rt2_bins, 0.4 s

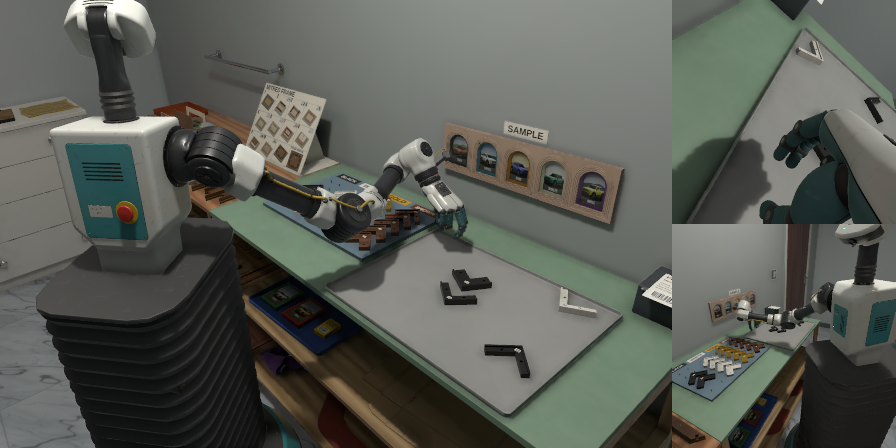R 370 -666 61, -1 -2 -100, -65 -76 2, 40, tips 15 19 124, 24 74 125, 7 75 125, -10 40 66, -21 39 60. Base. Camera -875 -637 754, 86 20 -47, 19 -98 -6

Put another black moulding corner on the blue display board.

0 65 91 128 128 128 82 149 128 128 128 128 128 128 128 128 128 128 128 128 128 128 128 128 128 128
